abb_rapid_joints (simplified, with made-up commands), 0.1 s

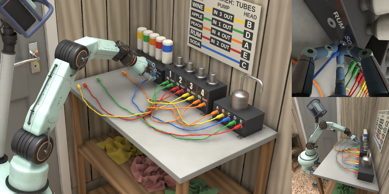R joints -25 19 82 -57 33 121, 694 191 57, 75 -9 -65, 30 -83 47, 7, tips 0 -15 145, 5 3 143, -12 7 146. Torso joints 25. Base. Camera -453 -1343 975, 51 71 -48, 82 -58 1
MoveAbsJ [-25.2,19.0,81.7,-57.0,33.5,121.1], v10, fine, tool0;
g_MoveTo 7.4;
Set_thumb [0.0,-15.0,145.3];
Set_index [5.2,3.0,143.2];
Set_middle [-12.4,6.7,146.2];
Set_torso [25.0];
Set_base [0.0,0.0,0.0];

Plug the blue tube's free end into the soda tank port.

MoveAbsJ [-23.4,18.1,82.7,-52.2,29.0,120.3], v200, fine, tool0;
g_MoveTo 0.0;
Set_thumb [0.0,-7.5,142.0];
Set_index [2.2,0.9,140.9];
Set_middle [-3.4,-0.8,141.1];
Set_base [0.1,-0.1,0.0];
